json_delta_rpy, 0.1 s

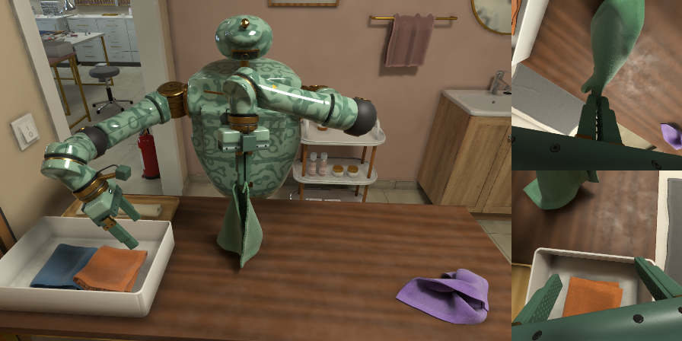R 573 -222 172, -8 47 -88, 95 30 8, 100. L 487 31 263, 23 0 -97, -37 92 -9, 4. Base. Camera 1153 99 686, -86 -5 -51, -6 100 0

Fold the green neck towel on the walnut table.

{"left": {"position": {"x": 0.0, "y": -1.0, "z": -0.4}, "rotation": {"roll": -0.1, "pitch": 0.3, "yaw": -0.2}, "grip": 0.01}}
